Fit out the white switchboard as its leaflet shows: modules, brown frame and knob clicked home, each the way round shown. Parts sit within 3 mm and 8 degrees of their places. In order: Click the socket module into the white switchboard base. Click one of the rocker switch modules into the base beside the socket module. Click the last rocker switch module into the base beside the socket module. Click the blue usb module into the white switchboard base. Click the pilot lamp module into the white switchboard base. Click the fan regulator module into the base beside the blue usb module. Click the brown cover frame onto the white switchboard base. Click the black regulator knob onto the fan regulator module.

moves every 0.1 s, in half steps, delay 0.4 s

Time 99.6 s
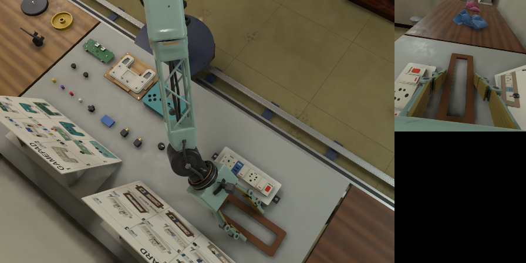C567 R536775287557571459441500420091e479632405

R500494500
R500488500
R499470504
R499454510498500500500
R499438526496500499500
R501434542498500498500
R501438567
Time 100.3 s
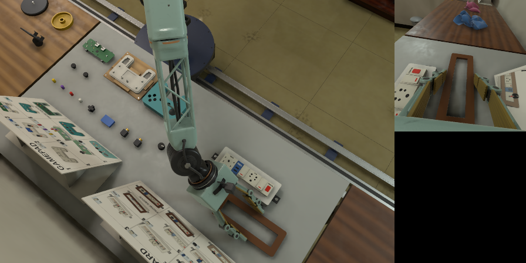C567 R536774287557571458441500420091e479631405

R501448587
R501466603504498501500
R500484607506498501500
R501504597506498501500
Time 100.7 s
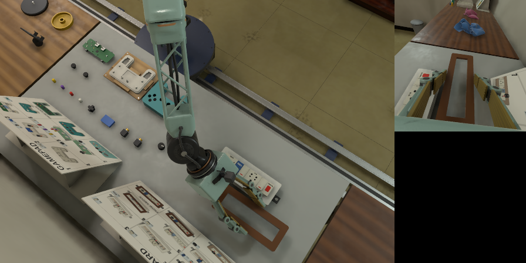C567 R535763292557569455440498420091e479617408

R502518581506498501500
R503530557506498503500
R501532536
R502524518
